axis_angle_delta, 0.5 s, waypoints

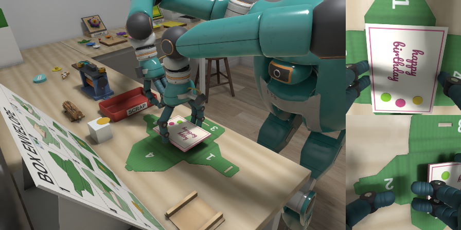R 471 -219 62, 1 25 -97, 0 97 25, 19, tips 0 -19 129, 12 17 131, -12 17 131. L 490 -100 45, 0 -1 -100, 100 -1 0, 91, tips 0 56 146, 12 -52 147, -12 -52 147. Base. Camera 844 329 436, -52 -68 -53, -77 64 -7

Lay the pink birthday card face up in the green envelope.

right position: 0.0 0.1 0.0; gripper: 1.8; thumb: 0.0 0.0 -0.1; index: 0.0 -0.1 0.0; middle: 0.0 -0.1 0.0
left position: -1.0 -1.7 -1.2; rotation: -0.99 0.13 0.02 0.2; gripper: 7.6; thumb: 0.0 -1.2 0.0; index: 0.0 0.9 0.0; middle: 0.0 0.9 0.0
